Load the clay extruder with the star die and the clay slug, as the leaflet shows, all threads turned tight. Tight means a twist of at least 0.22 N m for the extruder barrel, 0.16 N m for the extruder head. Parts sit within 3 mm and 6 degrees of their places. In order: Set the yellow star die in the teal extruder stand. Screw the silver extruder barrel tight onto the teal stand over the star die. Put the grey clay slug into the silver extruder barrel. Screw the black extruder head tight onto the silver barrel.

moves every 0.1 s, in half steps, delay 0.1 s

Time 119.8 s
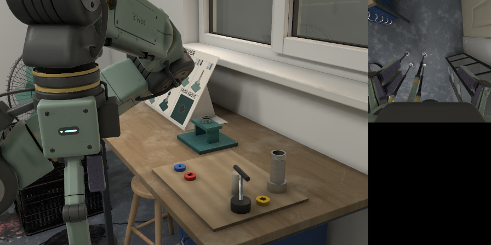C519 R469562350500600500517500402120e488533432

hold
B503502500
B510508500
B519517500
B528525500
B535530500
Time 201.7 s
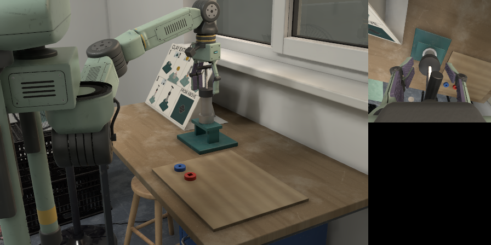C519 R516584582500600500568500427073e445551533

hold
R500500500500456500537
R500500500500410500500
R498500501500392500500
R498500501500392500500
R500500500500392500500
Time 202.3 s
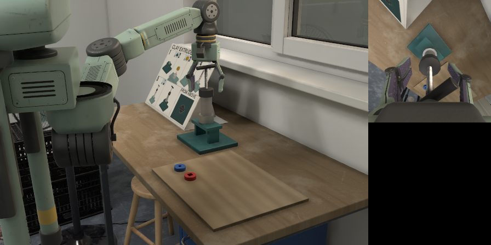C519 R516585582500600500600500493092e445549533

R500500500500392500500
R500500500500392500500
R500500500500392500500
R500500500502394499500
R500500500502394499500
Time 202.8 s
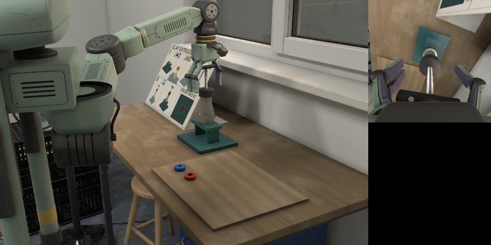C519 R516585582500600500558500582110e445547532

R500498500500392500500
R500500500499392498500
R502500499500392500500
R500500500500394500500
R500500500500394500500
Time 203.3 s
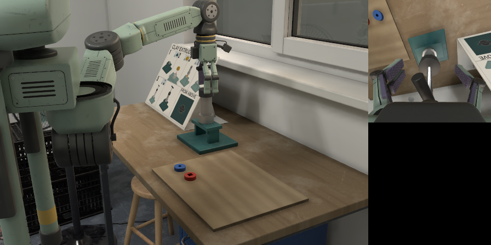C519 R516585582500600500460500591110e444544531

R498500501500394500500
R500500500500394500500
R500500500500392500500
R500498500500394500500
R500500500500392500500
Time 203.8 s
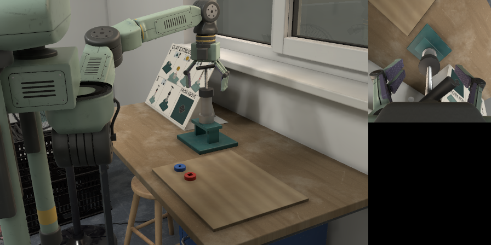C519 R516585582500600500401500514110e445541530

R500500500500392500500
R502500499500392500500e498506501
R500500500500390500500
R500502500500392500460
R500498500500396500460e499496498
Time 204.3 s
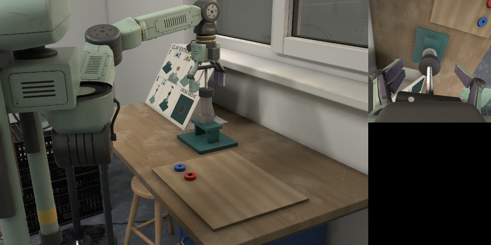C519 R516585582500600500437500422110e445540529

R500498500500392500460e497512504
R500502500500394500460
R500502500500400500500
R500498500500440500500
R500498500500478500500
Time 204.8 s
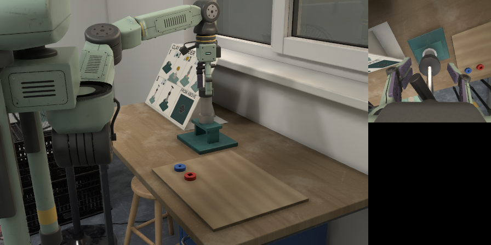C519 R516585582500600500520500402072e445540529

hold
hold
R500500500500502500460
R500500500500500500460
R500500500500500500460
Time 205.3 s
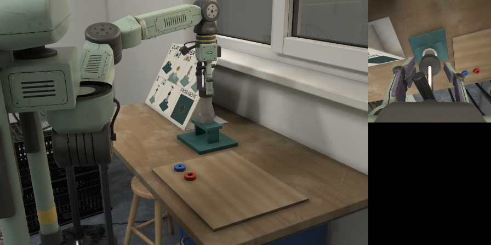C519 R516584582500600500522500402062e445540529

R500500500500500500460
R500500500500500500460
R500500500500500500460
R500502500500500500490
R500502500500500500490
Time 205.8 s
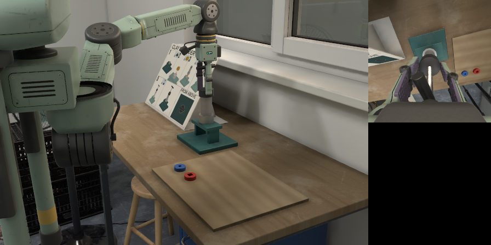C519 R516584582500600500522500402048e445539529

R500502500500508500490
R500502500500546500500
R500502500500588500500
R500502500500604500500
R500502500500610500500
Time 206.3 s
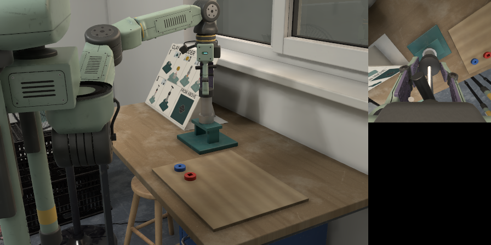C519 R516584582500600500468500405048e445541530

R500502500500612500500
R500502500500608500500
R500502500500610500500
R500502500500610500500
R500502500500608500500
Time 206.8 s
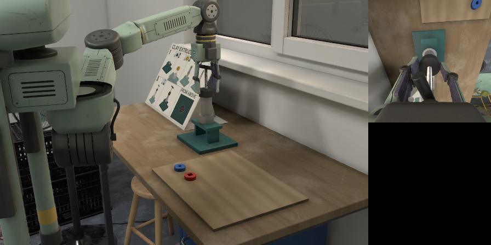C519 R516585582500600500402500481048e444545531

R500502500500606500500
R500502500500608500500
R500502500500610500500
R500500500500610500500
R500500500500608500500
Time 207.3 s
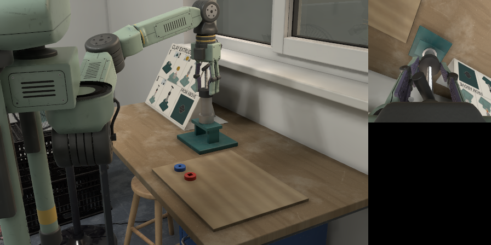C519 R516585582500600500426500567048e444547532

R500500500500608500500
R500500500500610500500
R500500500500608500500
R500500500500608500500
R500500500500610500500
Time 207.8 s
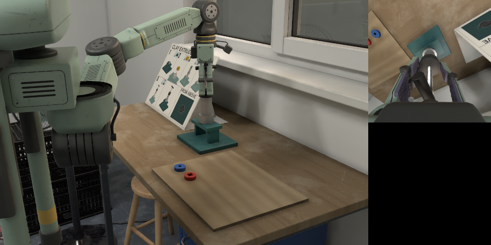C519 R516585582500600500519500598048e445549533

R500500500500610500500e498490496
R500500500500612500500
R500500500500606500500
R500500500500588500500
R500500500500562500500
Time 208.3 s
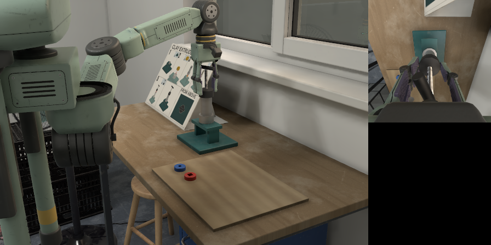C519 R516585582500600500595500530048e445549533

R500500500500536500500
R500500500500512500500
hold
hold
R500500500500502500510
hold
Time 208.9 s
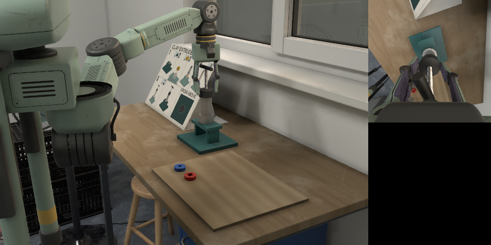C519 R516585582500600500599500515048e445550533

hold
hold
hold
hold
R500494496500500500540
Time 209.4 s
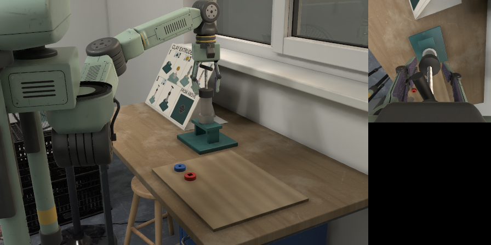C519 R516585582500600500599500514058e445550533

R504482489500500500540
R505470475500500500540
R508462458500500500540
R503456443500500500540
R493450428500500500534
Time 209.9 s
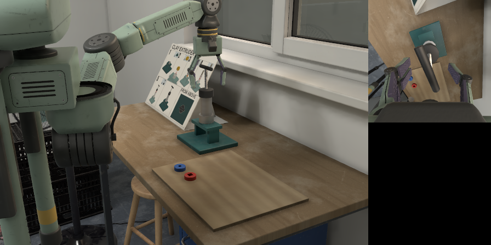C519 R517576573500600500599500514094e443545531

R478448424
R461448426
R449456438
R446464455
R452474471
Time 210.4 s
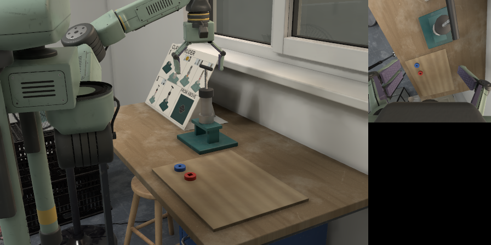C519 R507564556500600501599499514119e429539527

R462484483
R476492492
hold
R497500499
hold
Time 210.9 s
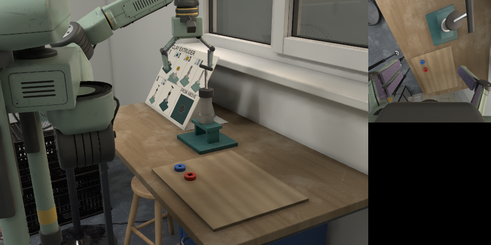C519 R501562553500600500599500514119e424539526

hold
hold
hold
hold
hold
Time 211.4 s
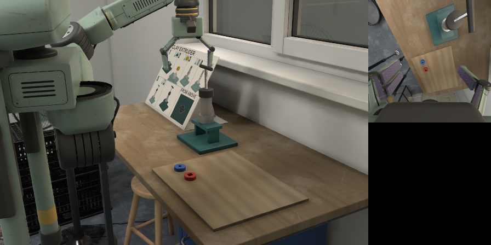C519 R501562553500600500599500514119e424539526

hold
hold
hold
hold
hold
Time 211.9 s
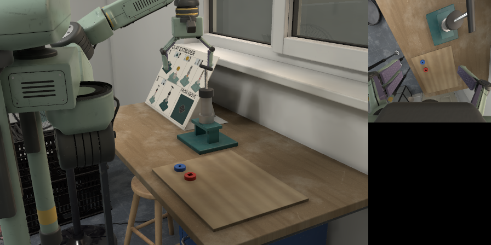C519 R501562553500600500599500514119e424539526

done
